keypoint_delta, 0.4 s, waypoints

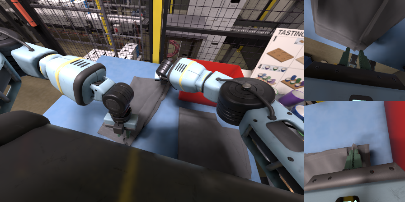R 82 477 507, 9 84 54, 99 -1 -15, 2. L -121 439 137, -12 97 -22, 99 9 -14, 28. Base. Head 14 54. Camera 505, 0 81 58, 100 0 0

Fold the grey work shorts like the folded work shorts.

R500500500504500499495500501 L454476551506500498498500499 B500500500
